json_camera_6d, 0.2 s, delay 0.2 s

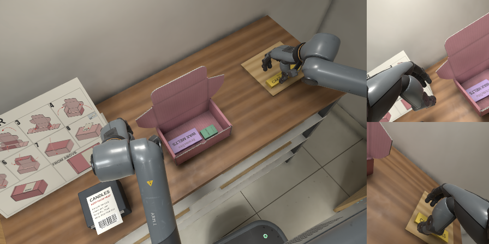R 318 -171 926, 7 47 88, -54 -72 43, 54, tips 17 11 124, 27 82 125, 6 82 125, -13 40 67. L -145 52 735, 16 34 92, 51 77 -38, 33, tips 17 -22 123, 26 -71 124, 6 -72 124, -13 -40 67. Base. Camera 858, -7 -47 -88
{"right": {"position": [0.318, -0.171, 0.926], "rotation": [-0.840, 0.503, -0.203, -0.538, -0.723, 0.433], "gripper": 0.054, "thumb": [0.017, 0.011, 0.124], "index": [0.027, 0.082, 0.125], "middle": [0.006, 0.082, 0.125], "ring": [-0.013, 0.040, 0.067]}, "left": {"position": [-0.145, 0.052, 0.735], "rotation": [0.843, -0.535, 0.053, 0.513, 0.771, -0.377], "gripper": 0.033, "thumb": [0.017, -0.022, 0.123], "index": [0.026, -0.071, 0.124], "middle": [0.006, -0.072, 0.124], "ring": [-0.013, -0.040, 0.067]}, "base": [0.000, 0.000, 0.000]}

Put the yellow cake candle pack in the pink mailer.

{"right": {"position": [0.381, -0.217, 0.955], "rotation": [-0.837, 0.508, -0.205, -0.543, -0.720, 0.431], "gripper": 0.054, "thumb": [0.017, 0.011, 0.124], "index": [0.027, 0.082, 0.125], "middle": [0.006, 0.082, 0.125], "ring": [-0.013, 0.040, 0.066]}, "left": {"position": [-0.145, 0.052, 0.735], "rotation": [0.843, -0.535, 0.054, 0.513, 0.771, -0.377], "gripper": 0.033, "thumb": [0.017, -0.023, 0.123], "index": [0.026, -0.071, 0.124], "middle": [0.006, -0.072, 0.124], "ring": [-0.013, -0.040, 0.067]}, "base": [0.000, 0.000, 0.000]}
